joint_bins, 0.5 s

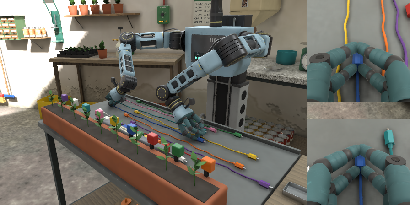R joints 93 49 -125 104 -123 101 61, 439 -400 28, 1 -77 -64, -100 -1 0, 0, tips 19 -3 130, 19 5 132, -19 10 131, -19 -6 131. L joints 96 8 -129 88 -92 101 79, 435 189 27, 0 76 -64, 100 1 0, 0, tips 19 2 129, 19 -7 131, -19 -10 130, -19 6 130. Torso joints 650. Base. Camera 1146 689 478, -65 -68 -34, -72 70 -3

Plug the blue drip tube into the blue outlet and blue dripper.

161 143 128 166 132 147 113 0 128 128 128 128 128 128 128 128 128 128 128 128 159 140 140 165 134 141 122 0 128 128 128 128 128 128 128 128 128 128 128 128 127 128 128 128
